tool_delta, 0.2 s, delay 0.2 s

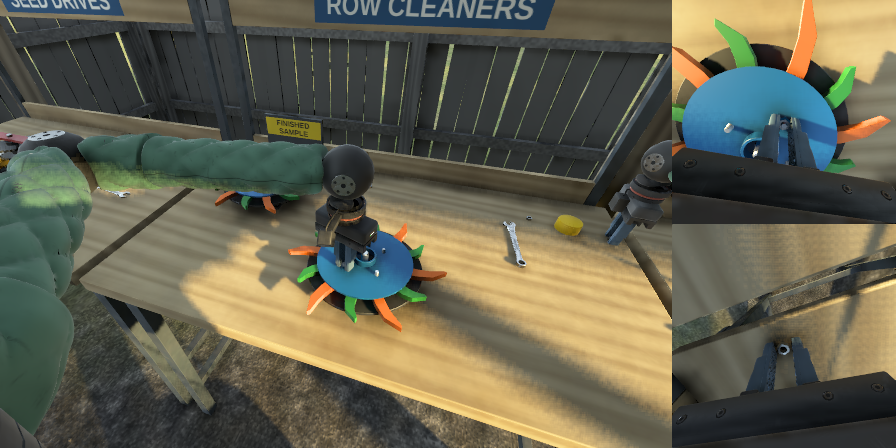R 694 508 574, 0 100 0, -41 0 -91, 21. L 16 454 437, 0 100 0, -80 0 60, 12. Base. Camera 520, 0 63 78, 100 0 0

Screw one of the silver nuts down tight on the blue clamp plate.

R500500500 L501500500500500567488 B500500500
